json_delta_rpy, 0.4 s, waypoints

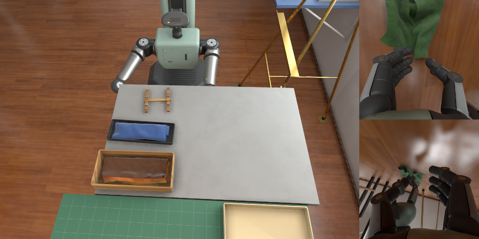R 587 -19 93, 24 62 -75, -95 0 -31, 40, tips 0 -30 145, 23 28 146, 0 28 147, -23 28 147. L 664 108 72, 31 25 -91, 95 -2 32, 26, tips 0 22 145, 23 -21 147, 0 -21 146, -23 -21 146. Base. Camera 1513 134 1870, -54 -6 -84, -5 100 -4

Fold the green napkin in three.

{"right": {"rotation": {"roll": -0.6, "pitch": -0.2, "yaw": -0.2}, "thumb": {"thumb_x": 0.0, "thumb_y": -0.6, "thumb_z": 0.0}, "index": {"index_x": 0.0, "index_y": -0.2, "index_z": 0.0}, "middle": {"middle_x": 0.0, "middle_y": 0.2, "middle_z": 0.0}, "ring": {"ring_x": 0.0, "ring_y": -0.2, "ring_z": 0.0}}, "left": {"position": {"x": 2.3, "y": 5.9, "z": -20.7}, "rotation": {"roll": -0.1, "pitch": -0.2, "yaw": 0.0}, "grip": 0.21, "thumb": {"thumb_x": 0.0, "thumb_y": 0.4, "thumb_z": 0.1}, "index": {"index_x": 0.0, "index_y": 0.1, "index_z": 0.1}, "middle": {"middle_x": 0.0, "middle_y": 0.4, "middle_z": -0.4}, "ring": {"ring_x": 0.0, "ring_y": 0.4, "ring_z": -0.4}}, "base": {"forward": 0.3, "left": 0.6, "turn_left": 0.0}}
